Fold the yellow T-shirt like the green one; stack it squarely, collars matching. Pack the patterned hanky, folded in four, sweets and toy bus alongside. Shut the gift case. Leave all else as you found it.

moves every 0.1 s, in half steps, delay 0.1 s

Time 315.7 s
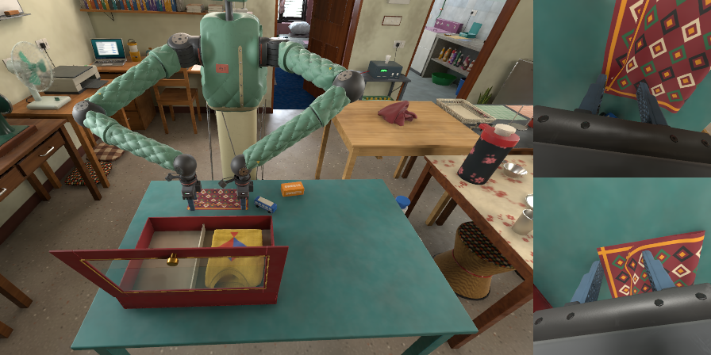C539 R428703448500600500491500600057e317621503 L483703450500600501491499600044e582578488

hold
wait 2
R503490501500500500500 L501490502499500503503
R501482502500502500488 L503484501499498503494
R496482508500508500500 L506484500498492501496
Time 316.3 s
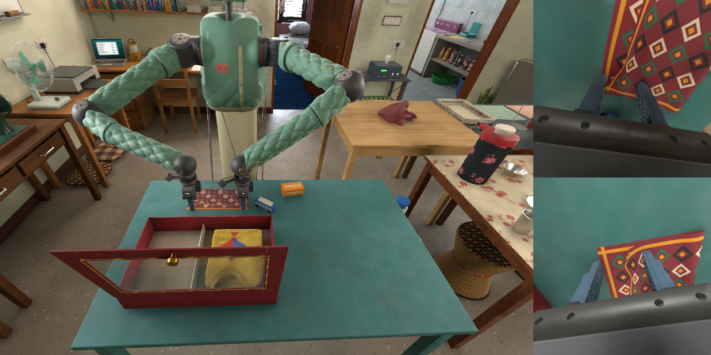C539 R428702448500600500492500600057e317620503 L483702450499600500491500600047e583577489

R492490515500514500476 L508492499498484501486
R489496518500518500500 L508496499498480501500
R487498519500520500487 L508498499500478500486
R487498519500520500500 L510496497500478500500e497508497
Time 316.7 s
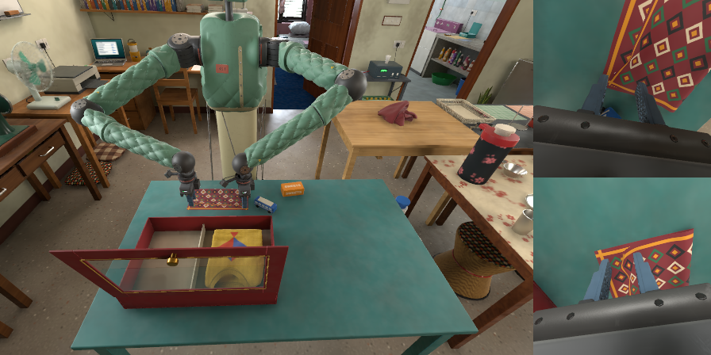C539 R426701450500600500502500600023e314620505 L485701449499600499480501598028e585578490

R489498518500518500500 L510498497500480500500e497508497
R494500513 L506500500e495510497
R498506507500504500500 L503506503500496500500e492512494
R501506502 L501506502e490512495
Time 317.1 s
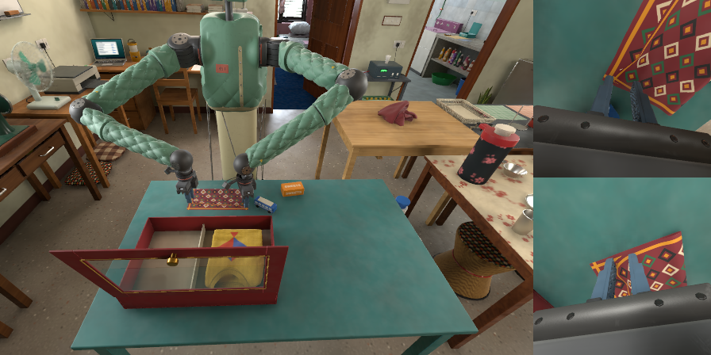C539 R424701453500600500512500599020e312620507 L486701449500600500469500595026e585577490

R503506501502500499500 L501506502
R503506501 L503506501
R503504501501500502504 L503504501
R500502500 L503502501503500501500
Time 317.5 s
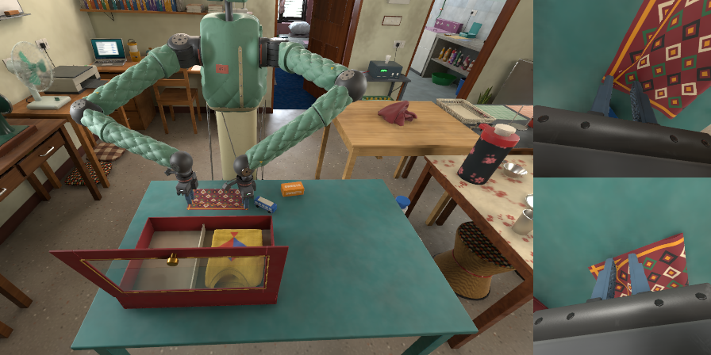C539 R424703453501600501512499599020e312621507 L486703449500600500469500595026e585578490

R502502499500500500507 L503502501503500501503
R501502497 L503502501500500500500
R499502498500500500504
R499502498 L502502499
